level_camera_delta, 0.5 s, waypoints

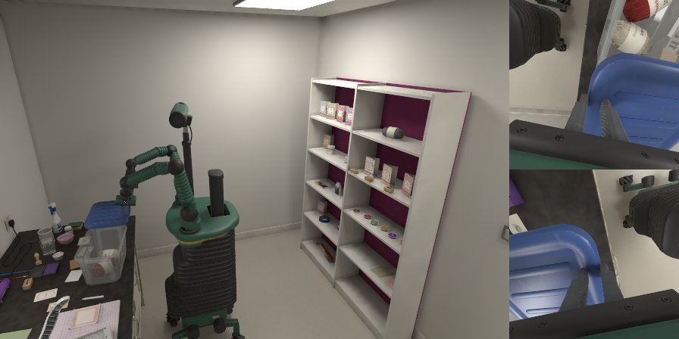R -860 942 1901, -5 92 -38, 95 17 28, 22. L -800 935 1709, -23 94 25, -94 -16 -29, 22. Base. Camera 1210, 0 35 94, 100 -1 0

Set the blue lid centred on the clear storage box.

R553508310496504502493 L543504308495505504493 B500500500
